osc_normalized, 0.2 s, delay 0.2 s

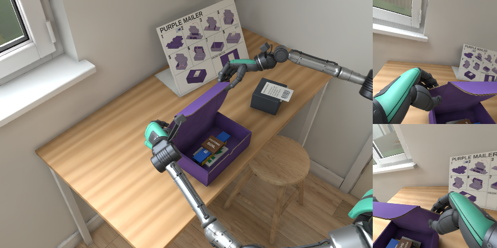R 736 -4 193, -2 75 -66, 100 5 3, 16, tips 15 32 125, 21 62 126, 4 63 125, -13 63 122, -28 65 109. L 706 278 192, 21 -75 -63, -97 -22 -6, 18, tips 15 -30 125, 21 -64 126, 4 -63 126, -13 -63 122, -28 -66 109. Base. Camera 122 747 1014, 50 -46 -73, -67 -74 0

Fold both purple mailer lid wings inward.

[0.000, 0.000, 0.000, 0.000, 0.000, 0.000, 0.98, 0.000, 0.017, 0.000, 0.000, -0.022, 0.001, 0.000, -0.019, 0.000, 0.000, -0.022, 0.000, 0.000, -0.019, 0.000, 0.000, 0.000, 0.000, 0.000, 0.000, 0.000, 0.97, 0.000, -0.018, 0.001, 0.000, 0.022, 0.000, 0.000, 0.022, 0.000, 0.000, 0.021, 0.000, 0.000, 0.022, 0.000, 0.000, 0.000, 0.000]
